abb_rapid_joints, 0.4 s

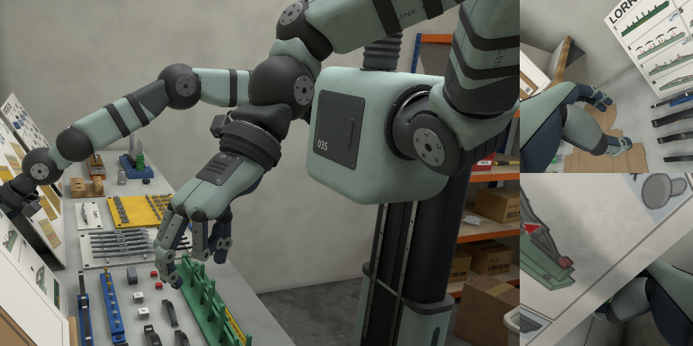R joints 98 0 7 45 13 -15 2, 721 -204 64, 1 0 -100, 98 -18 1, 23, tips 13 20 104, 20 55 106, 5 56 105, -8 34 50. L joints 155 35 29 126 57 4 10, 471 277 258, 0 -1 -100, -90 -44 0, 52, tips 13 -7 104, 20 -72 106, 5 -72 106, -8 -34 55. Torso joints 802. Base. Camera 596 672 470, -41 -87 -26, -91 41 8
T_ROB_R: MoveAbsJ [97.6,-0.1,7.4,44.6,13.0,-14.7,1.6], vmax, fine, tool0;
T_ROB_R: g_MoveTo 22.7;
T_ROB_R: Set_thumb [13.1,20.0,104.0];
T_ROB_R: Set_index [19.8,54.8,105.5];
T_ROB_R: Set_middle [4.9,55.8,105.3];
T_ROB_R: Set_ring [-8.3,33.9,49.9];
T_ROB_L: MoveAbsJ [155.1,34.5,29.3,126.4,57.0,4.3,9.7], vmax, fine, tool0;
T_ROB_L: g_MoveTo 52.3;
T_ROB_L: Set_thumb [12.5,-7.1,104.5];
T_ROB_L: Set_index [20.2,-71.9,105.6];
T_ROB_L: Set_middle [5.1,-71.9,105.5];
T_ROB_L: Set_ring [-8.2,-33.6,55.4];
Set_torso [801.6];
Set_base [0.0,0.0,0.0];

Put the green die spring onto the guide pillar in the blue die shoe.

T_ROB_R: MoveAbsJ [116.5,1.8,9.4,77.0,13.3,-1.6,2.2], vmax, fine, tool0;
T_ROB_R: g_MoveTo 8.2;
T_ROB_R: Set_thumb [13.8,28.1,102.2];
T_ROB_R: Set_index [19.0,49.8,104.3];
T_ROB_R: Set_middle [4.9,51.8,103.7];
T_ROB_R: Set_ring [-8.3,35.3,47.9];
T_ROB_L: MoveAbsJ [149.8,29.1,33.8,125.1,51.9,6.1,7.4], vmax, fine, tool0;
T_ROB_L: g_MoveTo 66.6;
T_ROB_L: Set_thumb [12.6,-0.3,104.5];
T_ROB_L: Set_index [20.2,-79.4,105.5];
T_ROB_L: Set_middle [5.1,-78.0,105.5];
T_ROB_L: Set_ring [-8.2,-33.6,55.5];
